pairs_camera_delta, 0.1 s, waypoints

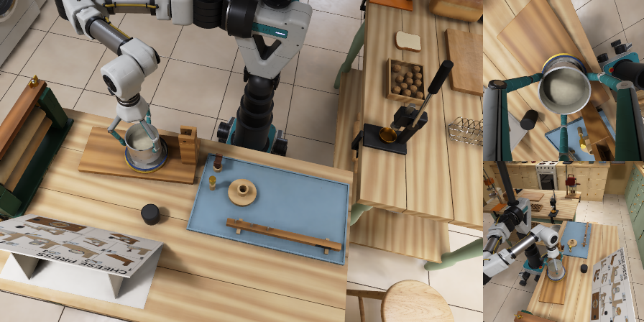R -313 -69 1100, -8 47 88, 95 -23 21, 96, tips 0 -53 199, 47 29 200, -47 29 200. Base. Camera 1079, 8 -47 -88

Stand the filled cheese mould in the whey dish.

position x=-4 y=+6 z=+12 grip=-14 thumb thumb_x=+0 thumb_y=+31 thumb_z=-4 index index_x=-40 index_y=-25 index_z=-9 middle middle_x=+41 middle_y=-25 middle_z=-9 | base forward=+0 left=-1 turn_left=+0.0
